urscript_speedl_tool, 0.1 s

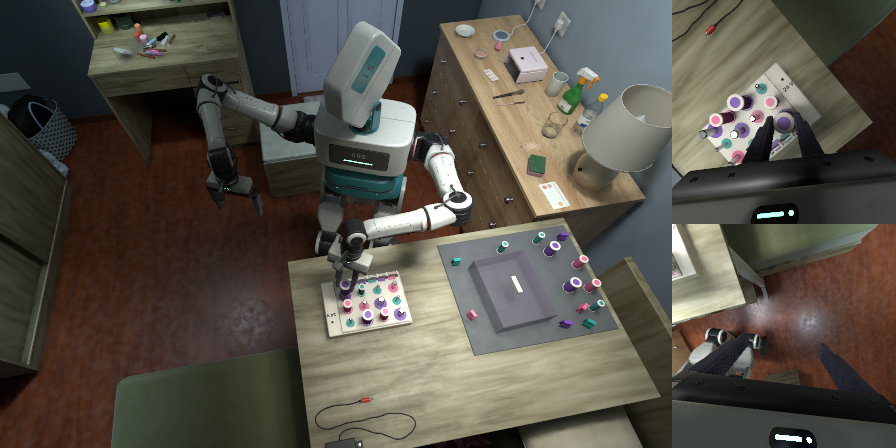R -331 1124 716, 0 100 0, -98 0 22, 128. L 21 1225 483, -9 97 -22, -92 0 38, 37. Base. Camera 1375, -1 86 50, 100 1 0

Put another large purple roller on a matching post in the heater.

speedl(in_tool([0.000, 0.000, 0.000, 0.00, 0.00, 0.00]), a=5) # right
rq_move(0) # right
speedl(in_tool([-0.028, 0.002, 0.113, 0.00, 0.00, 0.00]), a=5) # left
rq_move(202) # left
set_base([0.000, 0.000, 0.00])
